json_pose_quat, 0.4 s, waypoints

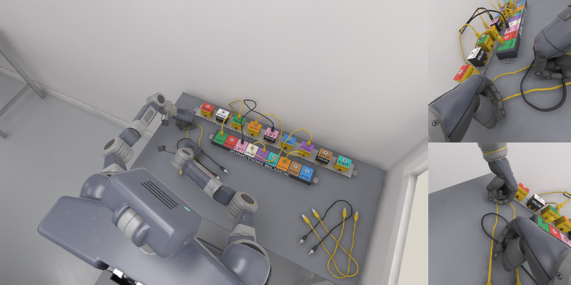R 473 225 -3, -2 14 -99, 99 11 0, 0, tips 17 37 107, 19 52 109, 6 43 74, -10 40 66, -21 39 59. L 595 294 -3, -11 -8 -99, -59 81 0, 0, tips 18 -38 107, 19 -51 109, 6 -43 74, -10 -40 66, -22 -40 59. Base. Camera -14 -200 1236, 42 24 -87, 45 -89 -3
{"right": {"position": [0.473, 0.225, -0.003], "rotation": [0.054, -0.664, -0.744, -0.048], "gripper": 0.000, "thumb": [0.017, 0.037, 0.107], "index": [0.019, 0.052, 0.109], "middle": [0.006, 0.043, 0.074], "ring": [-0.010, 0.040, 0.066], "little": [-0.021, 0.039, 0.059]}, "left": {"position": [0.595, 0.294, -0.003], "rotation": [0.067, 0.311, -0.948, 0.023], "gripper": 0.000, "thumb": [0.018, -0.038, 0.107], "index": [0.019, -0.051, 0.109], "middle": [0.006, -0.043, 0.074], "ring": [-0.010, -0.040, 0.066], "little": [-0.022, -0.040, 0.059]}, "base": [0.000, 0.000, 0.000]}

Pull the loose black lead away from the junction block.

{"right": {"position": [0.473, 0.225, -0.004], "thumb": [0.021, 0.059, 0.091], "index": [0.024, 0.031, 0.092], "middle": [0.006, 0.043, 0.071], "ring": [-0.010, 0.040, 0.062], "little": [-0.020, 0.039, 0.056]}, "left": {"position": [0.595, 0.294, -0.004], "rotation": [0.064, 0.307, -0.949, 0.021], "thumb": [0.021, -0.055, 0.095], "index": [0.023, -0.035, 0.096], "middle": [0.006, -0.043, 0.071], "ring": [-0.010, -0.040, 0.063], "little": [-0.021, -0.040, 0.057]}}
